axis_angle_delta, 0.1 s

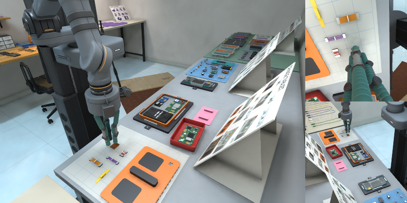R 406 -230 42, -1 0 -100, -87 -49 1, 14. Base. Camera 800 -539 488, -48 71 -52, 83 55 -2

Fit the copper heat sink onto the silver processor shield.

position: 0.1 0.0 -0.6; rotation: -0.79 -0.03 -0.61 0.1; gripper: 3.6
